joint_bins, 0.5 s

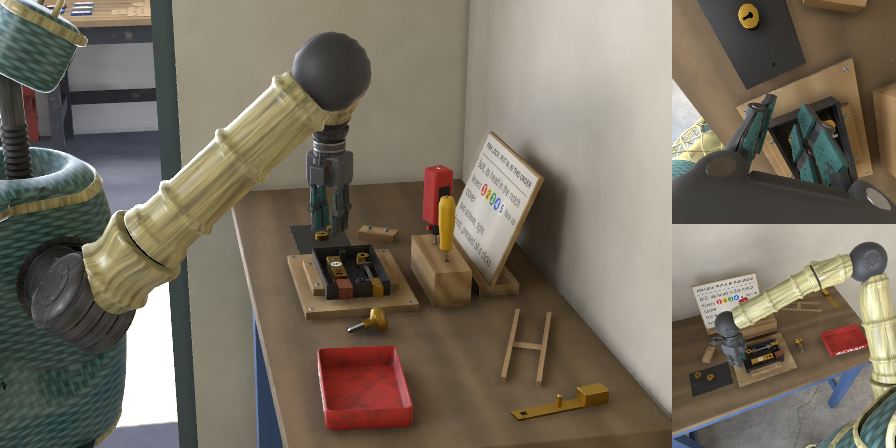R joints 138 21 52 108 -50 -65 35, 652 3 93, 1 1 -100, 47 -88 -1, 31. Torso joints 463. Base. Camera -382 -1690 852, 49 79 -36, 85 -53 0

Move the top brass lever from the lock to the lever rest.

126 166 137 154 105 113 33 71 129 128 128 128
